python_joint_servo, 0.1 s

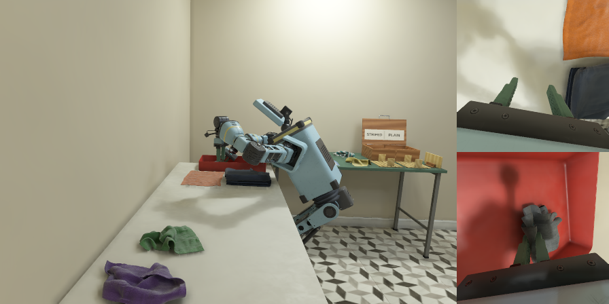R joints 117 40 -89 97 -120 59 -45, 664 -165 33, 57 20 -80, 75 27 61, 11. L joints 144 76 -82 109 -76 115 -142, 420 432 210, -1 1 -100, 5 -100 -1, 60. Torso joints 311. Base. Camera -314 2127 597, 37 -91 -19, -92 -38 3
right.servo_j([2.047, 0.707, -1.561, 1.693, -2.103, 1.027, -0.787])
right.gripper.move(0.011)
left.servo_j([2.507, 1.331, -1.437, 1.895, -1.325, 2.004, -2.473])
left.gripper.move(0.060)
torso.move(0.311)
base.move(0.000, 0.000, 0.000)

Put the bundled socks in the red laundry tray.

right.servo_j([2.062, 0.701, -1.557, 1.676, -2.039, 1.061, -0.822])
right.gripper.move(0.022)
